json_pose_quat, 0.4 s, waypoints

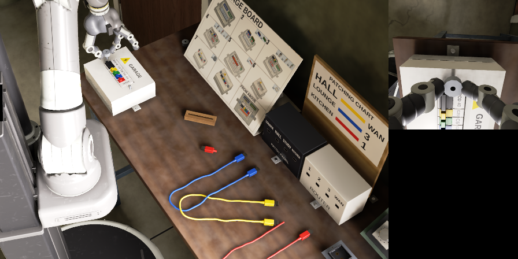R 200 530 105, 0 0 -100, 94 35 0, 20, tips 0 -23 176, 30 94 176, 0 20 177, -30 94 176. Camera 188 -936 1521, 13 60 -79, 98 -20 0
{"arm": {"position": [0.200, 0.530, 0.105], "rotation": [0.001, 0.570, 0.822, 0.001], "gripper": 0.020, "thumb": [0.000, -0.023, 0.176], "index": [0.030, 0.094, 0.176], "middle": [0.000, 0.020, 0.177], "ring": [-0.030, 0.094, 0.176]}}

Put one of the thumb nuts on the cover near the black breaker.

{"arm": {"position": [0.200, 0.531, 0.096], "rotation": [0.001, 0.570, 0.822, 0.002], "gripper": 0.004, "thumb": [0.000, -0.014, 0.173], "middle": [0.000, 0.007, 0.172]}}
